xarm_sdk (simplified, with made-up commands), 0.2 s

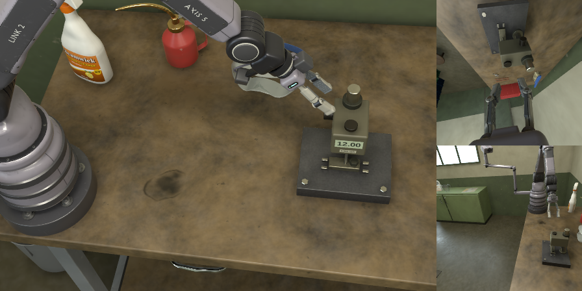R 549 100 257, 62 11 -78, -18 98 0, 35. Camera 549 -554 1068, -17 54 -82, 98 16 -9
arm.set_servo_cartesian([548.9, 100.5, 257.3, 179.7, 39.1, -170.1])
arm.set_gripper_position(319)

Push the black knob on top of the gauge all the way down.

arm.set_servo_cartesian([537.4, 98.1, 268.6, 179.7, 39.1, -170.1])
arm.set_gripper_position(647)
